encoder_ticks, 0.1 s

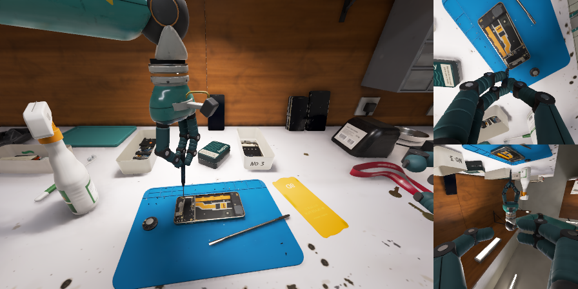R joints -15 49 3 120 -40 44 -5, 338 -223 932, 50 87 0, -87 50 -1, 33, tips 0 -26 130, 12 25 131, -12 24 131. L joints 86 40 -74 92 -98 84 -141, 476 71 863, 0 0 -100, -87 50 0, 0, tips 0 9 145, 12 -7 147, -12 1 144. Torso joints 470. Base. Head -1 29. Camera 198 -1 1047, 88 -1 -48, -1 -100 0
1883,2610,2078,3409,1590,2547,1986,33,0,-26,130,12,25,131,-12,24,131,3023,2505,1205,3092,933,3007,446,0,0,9,145,12,-7,147,-12,1,144,470,0,0,2048,2041,2372

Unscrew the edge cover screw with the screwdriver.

1883,2610,2078,3409,1590,2546,1987,34,0,-26,130,12,25,131,-12,25,131,3015,2505,1211,3091,926,3012,625,0,0,-2,140,12,10,138,-12,6,142,470,0,0,2048,2041,2370
